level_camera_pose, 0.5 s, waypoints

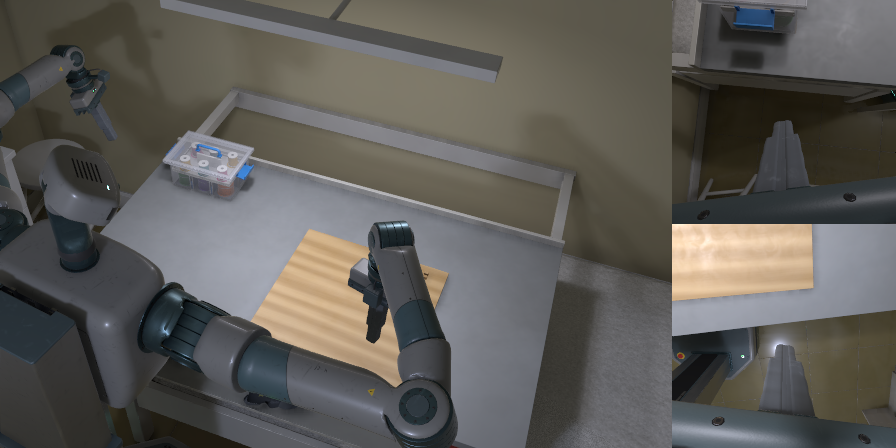R 130 1190 919, -5 100 -7, 81 0 -58, 0. L -599 1302 1707, 30 95 -4, -11 -1 -99, 0. Base. Camera 1431, 3 69 72, 100 -4 0
R532798480495600493581500442000 L350825677530595496489499401000 B500500500

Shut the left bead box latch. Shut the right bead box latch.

R524817490484598486568501427000 L362831679557582495491500400000
